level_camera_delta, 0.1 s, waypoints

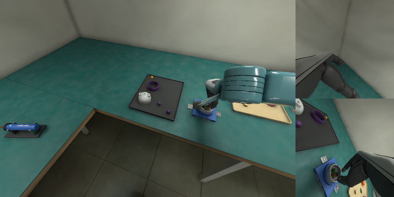R 243 348 289, 30 96 2, 8 -5 100, 7, tips 15 31 125, 15 63 126, 6 43 74. L -112 -26 328, 52 56 64, 76 4 -65, 96, tips 15 12 123, 21 -106 124, 4 -106 125. Base. Camera 406, 0 75 66, 100 0 0

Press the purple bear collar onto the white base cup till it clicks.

R495495503500500500503t500496500i500504500m500500501 B500500500
